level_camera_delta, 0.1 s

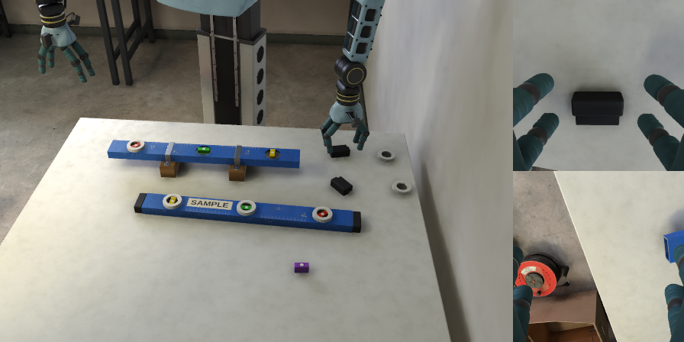R -516 692 1275, 0 100 0, 93 0 -36, 112, tips 19 -66 131, 19 66 131, -19 66 131, -19 -66 131. L 240 873 1183, 1 100 -7, -99 0 -15, 69, tips 18 43 131, 19 -42 131, -19 -42 131, -19 42 131. Base. Camera 929, 0 63 77, 100 0 0

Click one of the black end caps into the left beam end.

R500500500 L501524501500500500501t500500500i500500500m500500500r500500500 B500500500
